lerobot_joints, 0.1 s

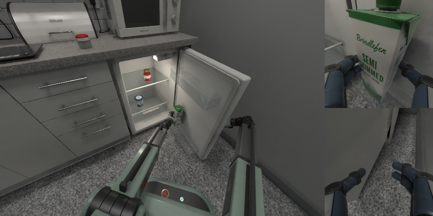R joints 19 80 265 47 -77 -2, 767 -237 332, 33 64 -69, 89 -46 0, 54, tips 0 -36 146, 12 35 147, -12 35 147. L joints -2 67 182 107 -13 -21, 825 91 301, 91 -24 -33, -25 -97 1, 69, tips 0 48 146, 12 -38 147, -12 -38 146. Torso joints 113. Camera 42 21 1090, 72 19 -67, 26 -97 0
{"right_j1.pos": 19.4, "right_j2.pos": 80.0, "right_j3.pos": 265.0, "right_j4.pos": 46.9, "right_j5.pos": -77.5, "right_j6.pos": -1.9, "right_grip.pos": 43, "right_thumb_x.pos": 0.0, "right_thumb_y.pos": -36.3, "right_thumb_z.pos": 145.6, "right_index_x.pos": 11.5, "right_index_y.pos": 35.1, "right_index_z.pos": 146.5, "right_middle_x.pos": -11.5, "right_middle_y.pos": 35.1, "right_middle_z.pos": 146.5, "left_j1.pos": -2.0, "left_j2.pos": 66.5, "left_j3.pos": 182.2, "left_j4.pos": 107.2, "left_j5.pos": -12.7, "left_j6.pos": -21.4, "left_grip.pos": 55, "left_thumb_x.pos": 0.0, "left_thumb_y.pos": 48.2, "left_thumb_z.pos": 145.6, "left_index_x.pos": 11.5, "left_index_y.pos": -38.4, "left_index_z.pos": 146.6, "left_middle_x.pos": -11.5, "left_middle_y.pos": -37.5, "left_middle_z.pos": 146.5, "t1.pos": 112.8}

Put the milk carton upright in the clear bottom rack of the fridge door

{"right_j1.pos": 19.4, "right_j2.pos": 80.0, "right_j3.pos": 264.8, "right_j4.pos": 47.0, "right_j5.pos": -77.5, "right_j6.pos": -1.9, "right_grip.pos": 44, "right_thumb_x.pos": 0.0, "right_thumb_y.pos": -36.6, "right_thumb_z.pos": 145.6, "right_index_x.pos": 11.5, "right_index_y.pos": 35.5, "right_index_z.pos": 146.6, "right_middle_x.pos": -11.5, "right_middle_y.pos": 35.5, "right_middle_z.pos": 146.6, "left_j1.pos": -2.0, "left_j2.pos": 62.9, "left_j3.pos": 199.1, "left_j4.pos": 121.3, "left_j5.pos": -14.3, "left_j6.pos": -35.8, "left_grip.pos": 43, "left_thumb_x.pos": 0.0, "left_thumb_y.pos": 12.9, "left_thumb_z.pos": 138.8, "left_index_x.pos": 11.5, "left_index_y.pos": -8.3, "left_index_z.pos": 139.5, "left_middle_x.pos": -11.5, "left_middle_y.pos": -8.3, "left_middle_z.pos": 139.4, "t1.pos": 113.1}
